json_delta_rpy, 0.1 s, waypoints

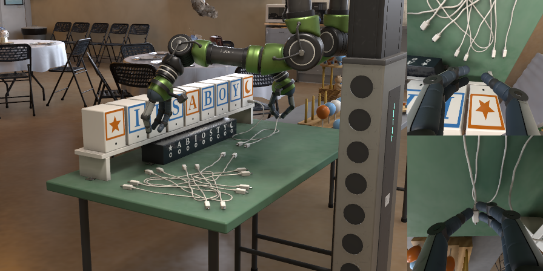R 353 -388 870, 14 -10 -99, 96 24 11, 5, tips 0 -11 144, 12 10 146, -12 12 147. L 406 371 961, 25 0 -97, 0 100 0, 21, tips 0 20 145, 12 -18 146, -12 -18 146. Base. Camera -579 1659 1328, 52 -82 -24, -85 -53 -1

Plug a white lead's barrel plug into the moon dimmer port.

{"right": {"position": {"x": 7.6, "y": 60.4, "z": -2.4}, "rotation": {"roll": 1.1, "pitch": 0.0, "yaw": 24.1}, "grip": 0.00, "thumb": {"thumb_x": 0.0, "thumb_y": 15.0, "thumb_z": -6.7}, "index": {"index_x": 0.0, "index_y": -10.8, "index_z": -4.4}, "middle": {"middle_x": 0.0, "middle_y": -13.3, "middle_z": -5.2}}, "left": {"position": {"x": 0.5, "y": -0.1, "z": -0.2}, "rotation": {"roll": -0.1, "pitch": 0.0, "yaw": 0.7}, "grip": 0.17, "thumb": {"thumb_x": 0.0, "thumb_y": 0.1, "thumb_z": -0.2}, "index": {"index_x": 0.0, "index_y": -0.4, "index_z": 0.1}, "middle": {"middle_x": 0.0, "middle_y": -0.4, "middle_z": 0.1}}, "base": {"forward": 0.2, "left": -0.1, "turn_left": 0.0}}
